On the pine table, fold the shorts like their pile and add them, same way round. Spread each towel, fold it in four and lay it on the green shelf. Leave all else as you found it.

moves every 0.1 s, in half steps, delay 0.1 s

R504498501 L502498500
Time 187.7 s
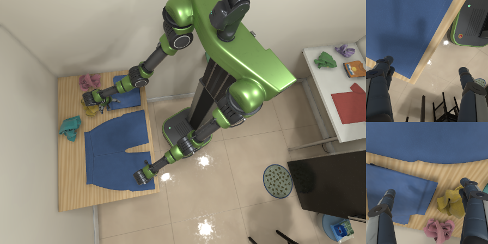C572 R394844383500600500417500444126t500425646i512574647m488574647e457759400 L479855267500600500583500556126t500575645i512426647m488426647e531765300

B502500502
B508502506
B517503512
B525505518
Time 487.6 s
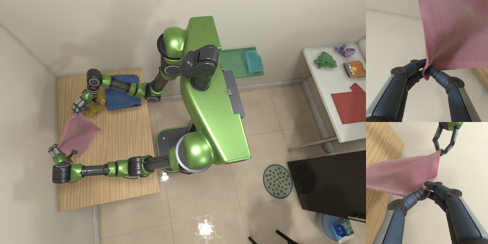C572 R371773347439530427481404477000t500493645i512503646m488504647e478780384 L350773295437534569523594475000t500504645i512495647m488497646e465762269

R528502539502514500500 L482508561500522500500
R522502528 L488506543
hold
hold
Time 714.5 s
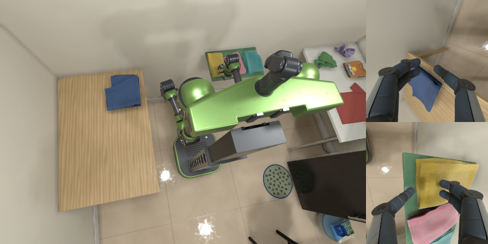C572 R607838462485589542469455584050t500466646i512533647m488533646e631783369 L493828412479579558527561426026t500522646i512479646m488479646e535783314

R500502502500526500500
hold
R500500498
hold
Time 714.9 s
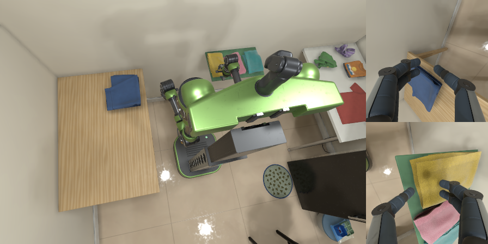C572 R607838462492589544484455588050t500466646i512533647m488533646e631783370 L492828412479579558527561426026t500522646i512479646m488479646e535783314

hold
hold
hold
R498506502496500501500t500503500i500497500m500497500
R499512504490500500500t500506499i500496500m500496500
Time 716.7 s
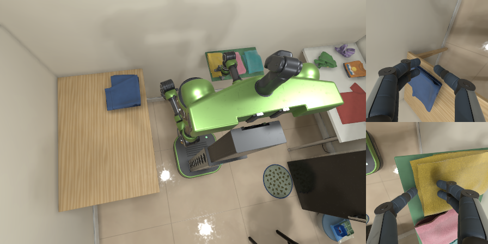C572 R606844463494594532484467593037t500473645i512527647m488528646e629781378 L492828412479579558527561426026t500522646i512479646m488479646e535783314

R501502504t500504500i500495500m500496500
Rt500504500m500496500
R501502504t500504500i500496500m500496500
R499502504t500504500i500495500m500496500
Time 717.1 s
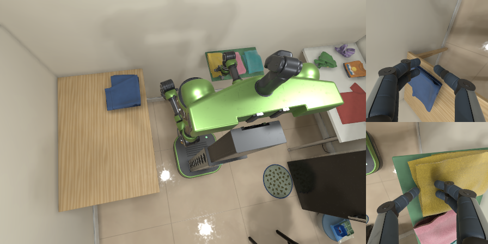C572 R606844464494594533484467593030t500476645i512523647m488524646e629781379 L492828412479579558527561426026t500522646i512479646m488479646e535783314

Rt500504500i500495500m500496500
R498502502t500504500i500495500m500495500
R500502502t500504500i500494500m500495500
R500504502t500505500i500494500m500495500
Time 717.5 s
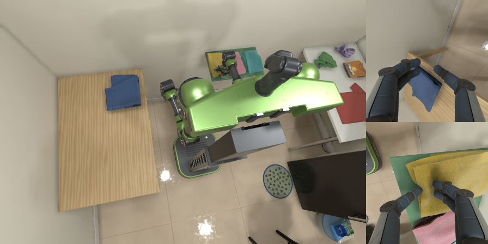C572 R606845465494594533484467593021t500481645i512519647m488520647e628781380 L492828411479579558527561426026t500522646i512479646m488479646e535783314

R501504504t500505500i500494499m500495500
Rt500505500i500493499m500495500
R501504504t500505500i500493499m500494500
R500504502500500498500t500506500m500494500
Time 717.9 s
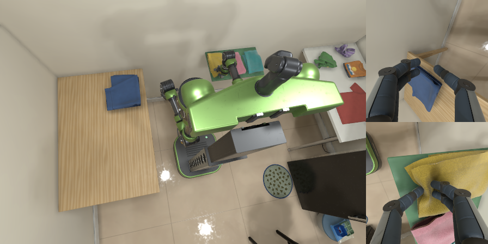C572 R606845466494594533484466593014t500485646i512516647m488517647e628780380 L492828411479579558527561426026t500522646i512479646m488479646e535783314

Rt500506499i500499499m500493499
Rt500507499m500493499
Rt500502499m500493499
Rt500513494i500489497m500489496
Rt500524486i500480492m500480490
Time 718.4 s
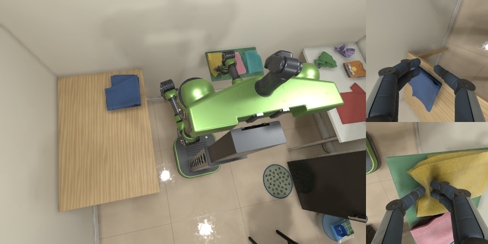C572 R606845466494594533483466593009t500488646i512515647m488514648e628780381 L492828411479579558527561426026t500522646i512479646m488479646e535783314

Rt500532479i500474487m500473485
Rt500528482i500476488m500475487
Rt500526483m500477488
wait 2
R500496500502500502500
R500488502509500503500
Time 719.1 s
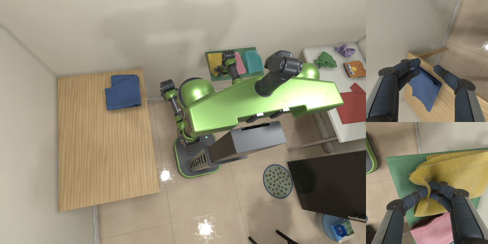C572 R606845466495594533483466593000t500494643i512511645m488510646e628780381 L492828411479579558527561426026t500522646i512479646m488479646e535783314

R501480504513500502500
R501474504517500503500
R499470506519500503500
R499466506521500505500
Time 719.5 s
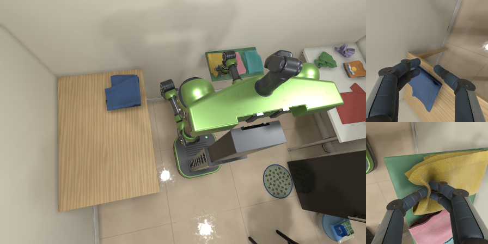C572 R606842467493592538484461591000t500494643i512511645m488509645e629781378 L493828412479579558527561426026t500522646i512479646m488479646e535783314

R498466511521500505500
R498468511521500505500
R498470513519500503500
R498474511517500503500
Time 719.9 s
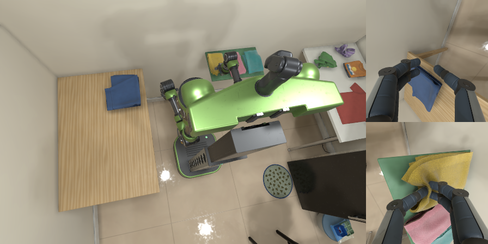C572 R605837469491587548485451586000t500494643i512511645m488509645e630782374 L493827411479579558527561426026t500522646i512479646m488479646e535783314

R499482508513500502500
Rt500525484
R500494500
hold
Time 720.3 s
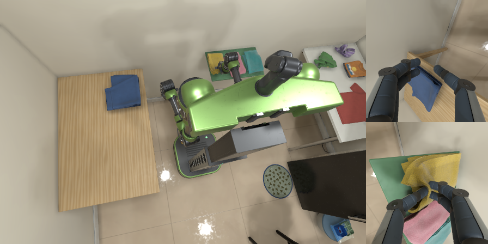C572 R605834471490583555485445582000t500494643i512511645m488509645e630783372 L492828412479579558527561426026t500522646i512479646m488479646e535783314

hold
hold
R501488504504500501500
R498476511508500501500
R497462517513500502500
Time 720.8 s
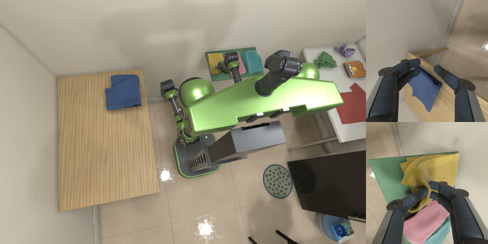C572 R605833471490582556485443581000t500494643i512511646m488509645e631783371 L492828412479579558527561426026t500522646i512479646m488479646e535783314

R495458521514500502500
R496454525517500503500
R495454527517500503500
R495454531517500503500
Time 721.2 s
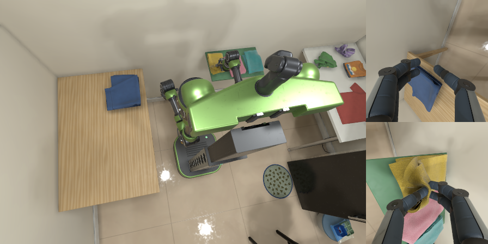C572 R604826475489578562486437577000t500495643i512511646m488509645e630783371 L492828412479579558527561426026t500522646i512479646m488479646e535783314

R496454533517500503500
R494456536515500504500
R494456538513500502500
R493460540511500502500
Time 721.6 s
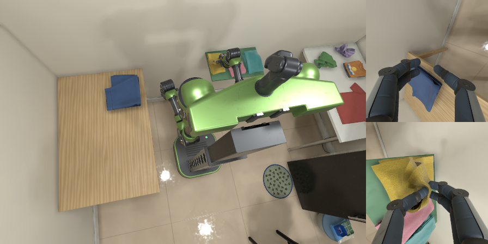C572 R603819481488572568487431571000t500495642i512511646m488509645e630782373 L493828412479579558527561426026t500522646i512479646m488479646e535783314

R493462542511500502500
R493466542509500503500
R493468542508500501500
R493472540508500501500
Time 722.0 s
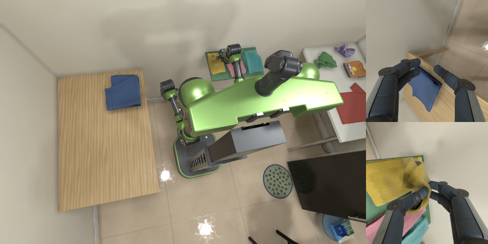C572 R602813488487568572488427567000t500495642i512511646m488509645e629781377 L492828412479579558527561426026t500522646i512479646m488479646e535783314

R494474536
R496482525504500501500
hold
hold
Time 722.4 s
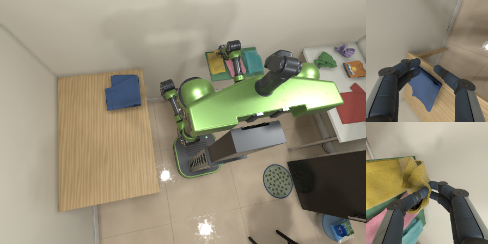C572 R601810493487566574488425565000t500495642i512511646m488509645e628780382 L492828412479579558527561426026t500522646i512479646m488479646e535783314

hold
hold
hold
hold
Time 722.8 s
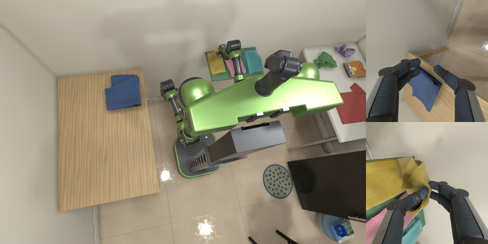C572 R601810494487566574488425565000t500495642i512511646m488509645e628780383 L493827411479579558527561426026t500522646i512479646m488479646e535783314

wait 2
R500490502502500500500
R499482506504500501500
R498472513
R497470517506500501500
R495468521
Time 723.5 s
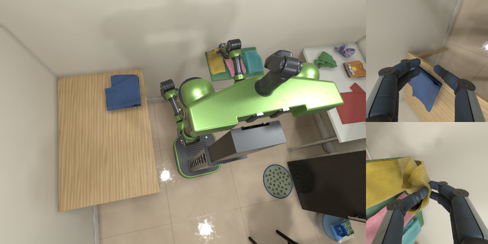C572 R600808495486565575488424564000t500495642i512511646m488509645e627779384 L493828412479579558527561426026t500522646i512479646m488479646e535783314

R496470523506500501500
R496472525
R496474527
R496478527
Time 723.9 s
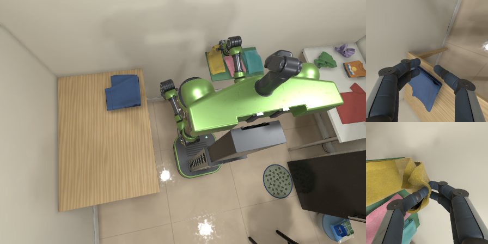C572 R600802500486563577489422562000t500495642i512511646m488509645e627778387 L492828412479579558527561426026t500522646i512479646m488479646e535783314

R496482525502500500500
R497486517
hold
hold
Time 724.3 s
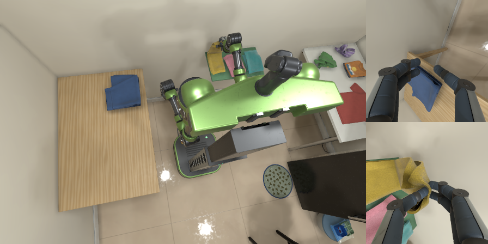C572 R599800504486562577489422561000t500495642i512511646m488509645e626776391 L492828412479579558527561426026t500522646i512479646m488479646e535783314

hold
hold
hold
hold
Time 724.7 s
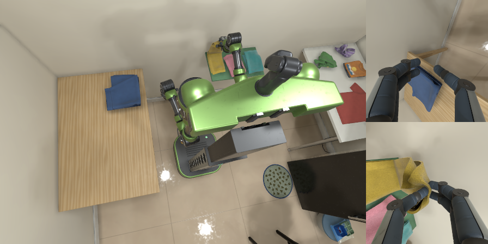C572 R599800504486562577489422561000t500495642i512511646m488509645e626776391 L493828411479579558527561426026t500522646i512479646m488479646e535783314

hold
R501508496
R501518494
R501528492
R502532489
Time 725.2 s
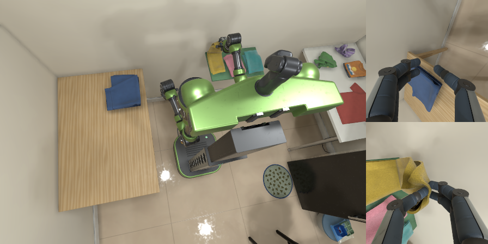C572 R599801503486562577489422561000t500495642i512511646m488509645e626776391 L492828412479579558527561426026t500522646i512479646m488479646e535783314

R502534486
R501534484
R501534484
R503534481
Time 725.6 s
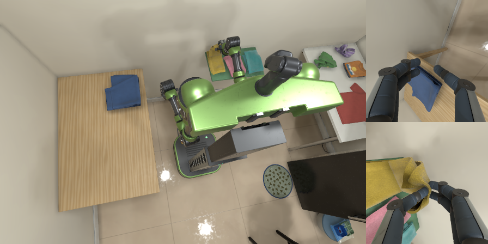C572 R599806502486562577489422561000t500495642i512511646m488509645e626778388 L493828412479579558527561426026t500522646i512479646m488479646e535783314

R504536477
R504536473
R505534471
R505534469
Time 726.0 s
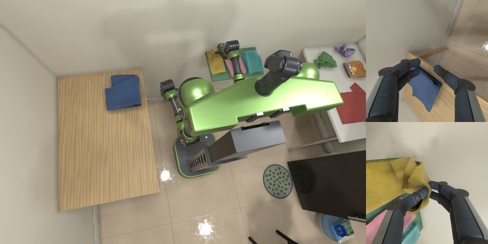C572 R599813499486562577489421561000t500495642i512511646m488509645e627779384 L493828412479579558527561426026t500522646i512479646m488479646e535783314

R507534468
R504534467
R506534466
R506534466
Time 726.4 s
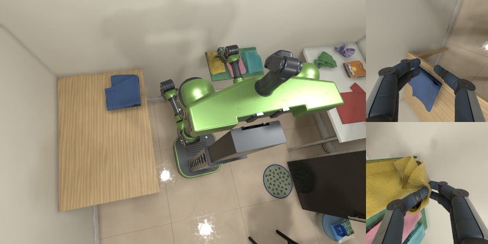C572 R600818494486562577489422561000t500495642i512511646m488509645e628781379 L493828411479579558527561426026t500522646i512479646m488479646e535783314

R506534466
R506534466
R506532466
R506530464
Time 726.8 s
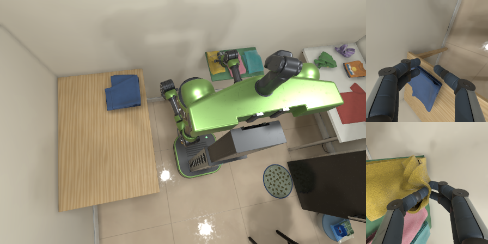C572 R601824489486562577489421561000t500495642i512511646m488509645e630782374 L493828412479579558527561426026t500522646i512479646m488479646e535783314

R506530464
R506528464
R506526464
R506524464
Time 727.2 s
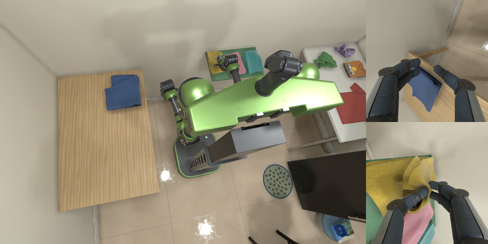C572 R602829483486562577489421561000t500495642i512511646m488509645e631783368 L493828412479579558527561426026t500522646i512479646m488479646e535783314

R506522464
R506522464
R508520464
R506518466
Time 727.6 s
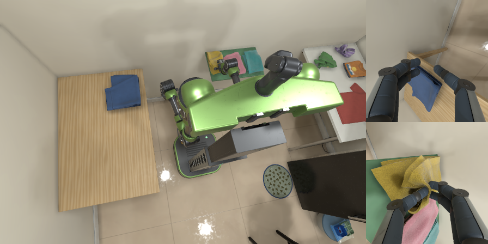C572 R603833478486562577489422561000t500495642i512511646m488509645e633784363 L493828412479579558527561426026t500522646i512479646m488479646e535783314

R506516466
R505514471
R505510479
R504504487
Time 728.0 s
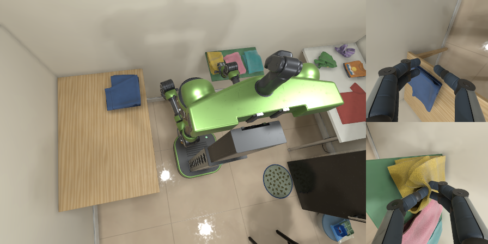C572 R604836473486562577489422561000t500495642i512511646m488509645e634785358 L493828411479579558527561426026t500522646i512479646m488479646e535783314

hold
hold
hold
R501496494
R502494487
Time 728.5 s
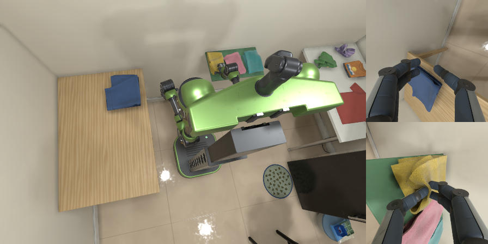C572 R604836472486562577489421561000t500495642i512511646m488509645e634785357 L492828412479579558527561426026t500522646i512479646m488479646e535783314

R503494483
R503494481
hold
hold
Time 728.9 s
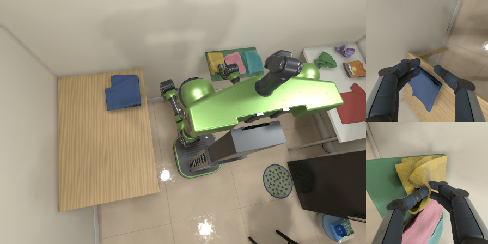C572 R604835470486562577489422561000t500495642i512511646m488509645e635785355 L493828411479579558527561426026t500522646i512479646m488479646e535783314

R501498496
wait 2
Rt500524485i500477489m500478489
R502496498t500515491i500485493m500486493
Rt500496500i500501499m500502499
R501496496t500482503i500512501m500513501
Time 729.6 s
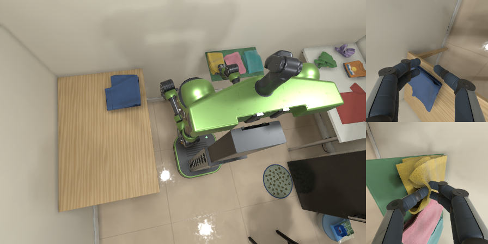C572 R605835469486562577489421561000t500494642i512511646m488509645e635785354 L493828412479579558527561426026t500522646i512479646m488479646e535783314

R501498494t500480503i500514501m500515501
R501500492t500482503m500514502
R502500489t500493501i500505500m500506501
R503498483t500499500
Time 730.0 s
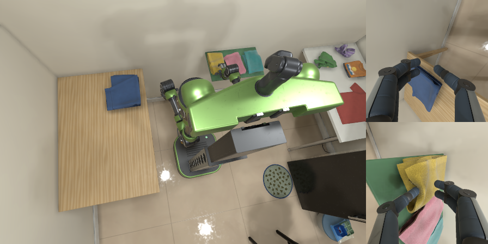C572 R605835469486562577489421561033t500474646i512524647m488524647e635785354 L492828412479579558527561426026t500522646i512479646m488479646e535783314

R504498477
R505498469
R507496460
R508492454
